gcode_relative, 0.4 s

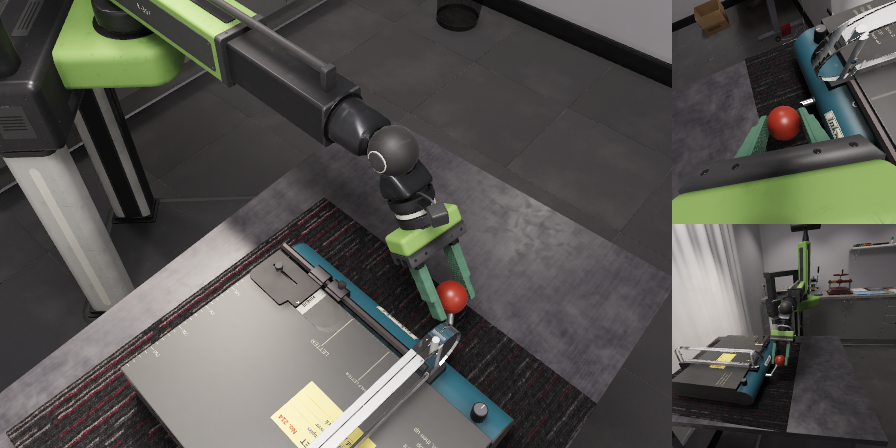R 629 -661 95, 36 -48 -80, -81 -59 -1, 51. Camera 439 -1163 909, 2 63 -77, 100 -4 -1

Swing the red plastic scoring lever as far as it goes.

G91 G1 X-12.4 Y14.4 Z-25.5 A9.9 B7.2 C0.6 S45.5
